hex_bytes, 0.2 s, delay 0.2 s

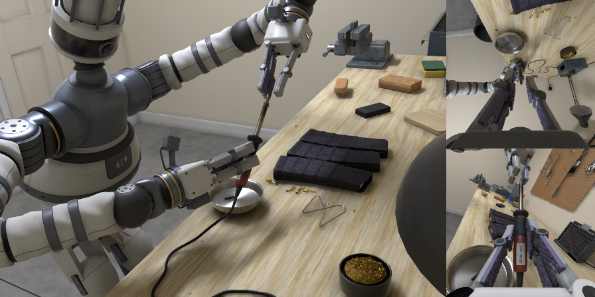R 3 386 763, 80 -1 60, 53 -45 -72, 20. L 72 294 877, -36 64 -68, 85 -9 -53, 19. Camera 499, -4 43 90, 100 9 0

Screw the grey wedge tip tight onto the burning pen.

800800800800800800FFF800802823800800800D79
